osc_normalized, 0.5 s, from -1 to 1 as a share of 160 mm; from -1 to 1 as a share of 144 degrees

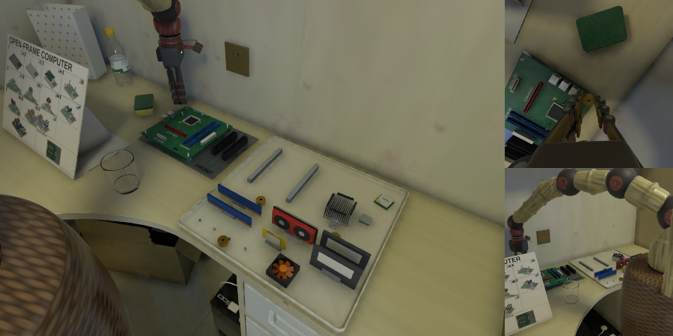R 819 92 848, -1 0 -100, 96 28 -1, 22. Base. Camera -2 -407 1379, 70 21 -68, 29 -96 0

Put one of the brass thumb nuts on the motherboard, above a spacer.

[0.001, -0.008, 0.002, 0.000, 0.000, 0.000, 0.73, 0.000, 0.000, 0.000]
